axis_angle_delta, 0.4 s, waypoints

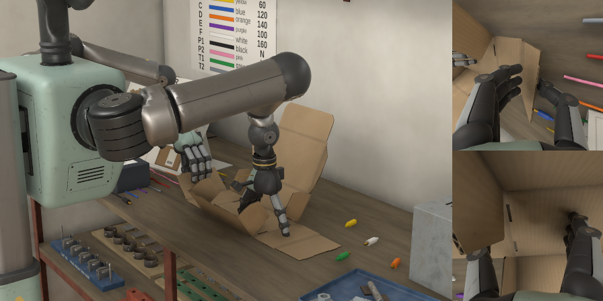R 545 -75 868, 5 1 -100, 0 100 1, 126, tips 0 -75 145, 23 74 147, 0 74 147, -23 74 147. L 547 243 894, -3 -53 -85, 2 85 -53, 19, tips 0 19 145, 23 -17 146, 0 -17 147, -23 -19 146. Base. Camera -546 -1417 1591, 56 77 -30, 81 -59 -1

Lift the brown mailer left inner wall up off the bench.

right position: -0.1 -0.1 -1.6; rotation: -0.90 -0.40 -0.16 0.8; gripper: 11.8; thumb: 0.0 1.5 0.4; index: 0.0 -1.9 0.6; middle: 0.0 0.0 0.0; ring: 0.0 0.0 0.0
left position: 0.1 -0.1 -0.2; rotation: -0.41 0.91 0.01 0.1; gripper: 0.4; thumb: 0.0 -0.8 0.0; index: 0.0 0.8 0.0; middle: 0.0 0.8 0.0; ring: 0.0 0.6 0.0
base: 0.0 0.0 0.0
